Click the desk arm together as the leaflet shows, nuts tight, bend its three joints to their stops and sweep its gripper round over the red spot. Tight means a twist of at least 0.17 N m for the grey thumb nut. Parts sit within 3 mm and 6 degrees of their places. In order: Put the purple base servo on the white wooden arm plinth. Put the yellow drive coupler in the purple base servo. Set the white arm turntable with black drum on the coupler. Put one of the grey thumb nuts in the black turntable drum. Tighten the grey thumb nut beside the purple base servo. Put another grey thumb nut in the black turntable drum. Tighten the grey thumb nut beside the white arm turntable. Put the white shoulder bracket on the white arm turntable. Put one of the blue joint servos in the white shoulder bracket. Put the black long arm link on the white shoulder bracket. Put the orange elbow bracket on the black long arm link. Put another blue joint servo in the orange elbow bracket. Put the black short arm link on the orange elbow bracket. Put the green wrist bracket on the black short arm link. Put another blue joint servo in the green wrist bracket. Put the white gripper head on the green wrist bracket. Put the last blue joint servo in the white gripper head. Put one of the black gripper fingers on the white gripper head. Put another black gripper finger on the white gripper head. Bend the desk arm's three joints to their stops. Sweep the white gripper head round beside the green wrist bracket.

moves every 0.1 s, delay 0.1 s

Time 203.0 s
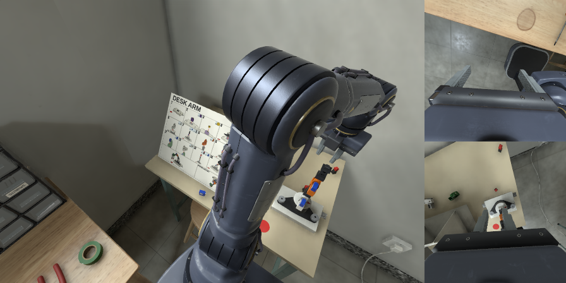C549 R585620339509599507561500421031e517534291 L389626161500600500541500591110e462560138

R480536540496528508500
R476536539497529509500
R475536539498529510500
R474535539499528510500
R474535540500527509500
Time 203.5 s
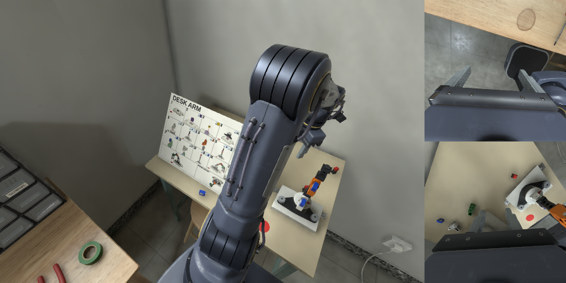C549 R574640361494600499513500401046e528541312 L389626161500600500541500591110e462560138

R474535540501525508500
R475536539501523508500
R478535533502518506500
R484532524502512504500
R489527514501507502500
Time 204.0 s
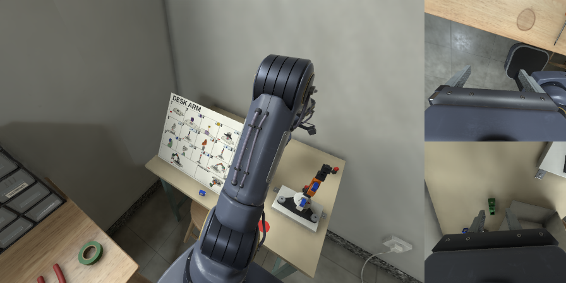C549 R561659380481598505473500404046e533552329 L389626161500600500541500591110e462560138

R494517506
hold
R500499499501500500500
hold
R500501500
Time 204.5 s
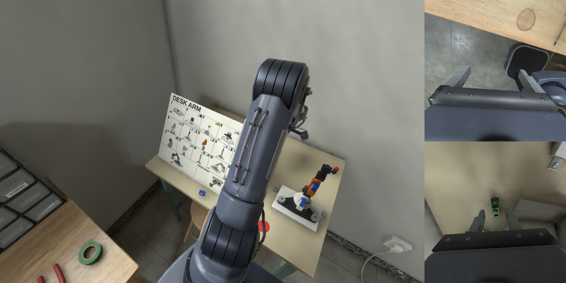C549 R558665383480598507469500405046e534556334 L389626161500600500541500591110e462560138

R498510500
R497519500e506508506
R495525501
R495526502
R495523502
